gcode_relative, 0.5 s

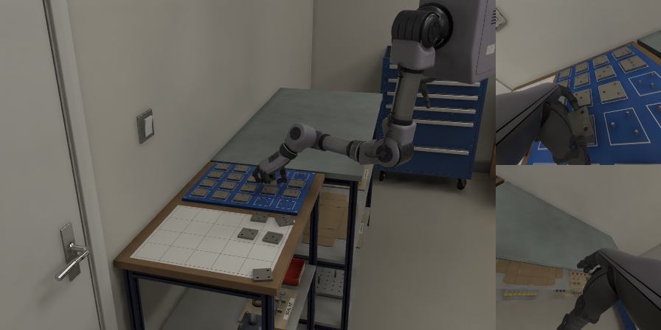R 362 -402 196, 0 0 -100, 100 0 0, 96, tips 15 -12 123, 26 105 124, 5 106 125, -16 106 122, -40 102 103. L 466 346 40, 10 -11 -99, -63 -78 2, 28, tips 14 -17 108, 24 -75 110, 5 -45 62, -12 -43 56, -28 -40 51. Base. Camera -676 1475 809, 68 -61 -40, -68 -74 -2

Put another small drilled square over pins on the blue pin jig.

T2 G91 G1 X30.6 Y-54.3 Z-5.9 A0.2 B-0.4 C-11.6 S13.0
